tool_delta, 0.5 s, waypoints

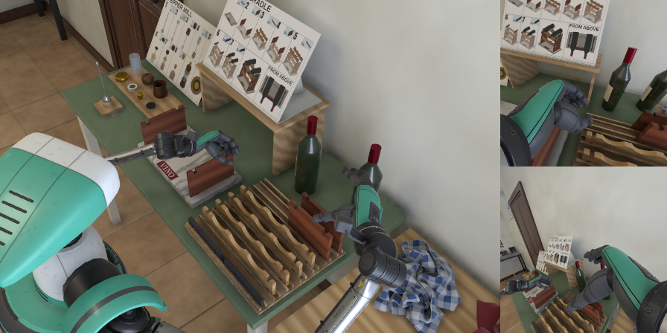R 165 773 683, -52 53 67, 54 -40 74, 96, tips 15 -12 123, 21 106 124, 4 106 125, -13 107 122, -28 104 102. L -57 1058 1090, 72 68 -14, -35 18 -92, 25, tips 15 -27 125, 21 -67 125, 4 -67 125, -12 -68 121, -28 -69 110. Base. Camera 2087, 0 71 70, 100 0 0

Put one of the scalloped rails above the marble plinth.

R500500500t500500500 L556526624453498539501t500500500i500499500r499500500l500500500 B500500500
